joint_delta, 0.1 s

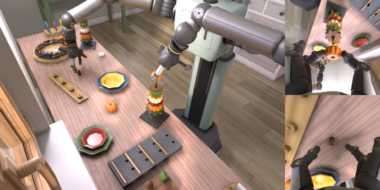R joints 109 54 -132 65 -71 21 -122, 563 -546 65, -1 0 -100, -74 -67 1, 68, tips 0 -44 145, 23 102 129, 0 42 147, -23 100 131. L joints 117 43 -89 126 -69 20 24, 450 55 286, 15 -39 -91, 93 37 0, 41, tips 0 32 145, 23 -78 145, 0 -27 146, -23 -78 145. Torso joints 663. Base. Camera 977 560 839, -48 -55 -68, -75 66 -1

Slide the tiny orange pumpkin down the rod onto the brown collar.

R467500521492512488501482t500511500i500500500m500490500r500503497 L487502495509506483501485t500491498i500500500m500513497r500500500 B500500500
